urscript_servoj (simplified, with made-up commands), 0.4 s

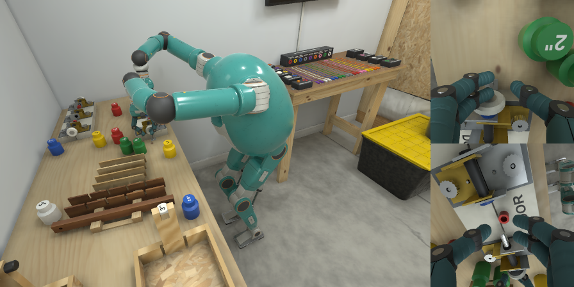R joints 123 92 -86 128 -73 75 77, 420 -229 964, 10 14 -99, -96 29 -6, 27, tips 0 -22 146, 12 21 147, -12 21 146. L joints 119 32 -75 91 -83 90 83, 459 -52 925, 0 0 -100, 100 -3 0, 20, tips 0 19 146, 12 -18 147, -12 -18 147. Torso joints 404. Base. Camera 467 878 1443, -27 -77 -57, -92 38 -7
right: servoj([2.1453, 1.6121, -1.5090, 2.2260, -1.2808, 1.3143, 1.3431])
right: rq_move(201)
right: set_thumb([0.000, -0.022, 0.146])
right: set_index([0.012, 0.021, 0.147])
right: set_middle([-0.012, 0.021, 0.146])
left: servoj([2.0700, 0.5664, -1.3111, 1.5905, -1.4427, 1.5761, 1.4423])
left: rq_move(215)
left: set_thumb([0.000, 0.019, 0.146])
left: set_index([0.012, -0.018, 0.147])
left: set_middle([-0.012, -0.018, 0.147])
set_torso([0.404])
set_base([0.000, 0.000, 0.0000])

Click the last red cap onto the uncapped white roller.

right: servoj([2.1373, 1.6229, -1.5111, 2.2406, -1.2964, 1.2977, 1.3592])
right: set_thumb([0.000, -0.023, 0.146])
right: set_middle([-0.012, 0.021, 0.147])
left: rq_move(214)
set_base([0.000, 0.000, -0.0002])
